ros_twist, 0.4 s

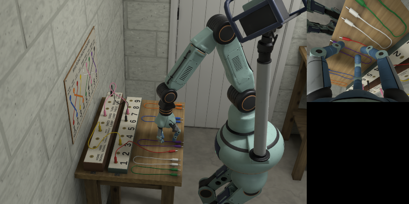R 327 142 103, 1 1 -100, 100 5 1, 34, tips 0 -45 147, 13 8 147, -13 8 147. Base. Camera 269 1469 1239, 7 -82 -57, -100 -9 2

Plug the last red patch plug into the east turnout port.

twist: {linear: {x: -0.052, y: -0.026, z: -0.100}, angular: {x: 0.01, y: -0.03, z: 0.49}}
gripper: {position: 0.034}
thumb: {thumb_x: 0.000, thumb_y: 0.000, thumb_z: 0.000}
index: {index_x: 0.000, index_y: 0.000, index_z: 0.000}
middle: {middle_x: 0.000, middle_y: 0.000, middle_z: 0.000}
cmd_vel: {linear: {x: 0.000, y: 0.000}, angular: {z: 0.000}}
